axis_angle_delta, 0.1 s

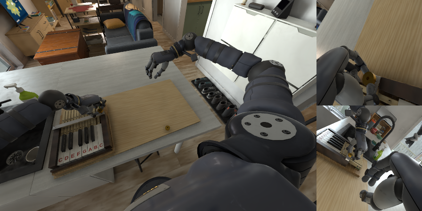R 520 -281 1132, 11 42 -90, 24 87 43, 14, tips 15 32 124, 24 61 125, 6 61 126, -10 40 66, -21 39 59. L 570 16 999, -1 -1 -100, -54 84 0, 10, tips 17 -30 106, 18 -64 108, 7 -45 63, -10 -42 56, -22 -41 51. Base. Camera 113 -42 1498, 51 -34 -79, -55 -83 0

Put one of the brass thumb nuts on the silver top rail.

right position: 0.0 0.0 0.0; gripper: 1.4; thumb: 0.0 0.0 0.1; index: 0.0 0.0 0.0; middle: 0.0 0.0 0.0; little: 0.0 0.0 0.0
left position: 0.0 0.0 -0.5; gripper: 0.0; thumb: 0.0 -0.5 -0.2; index: 0.1 0.6 -0.3; middle: 0.0 0.0 0.0; ring: 0.0 0.1 0.1; little: 0.1 0.1 0.1
base: 0.0 0.0 0.0
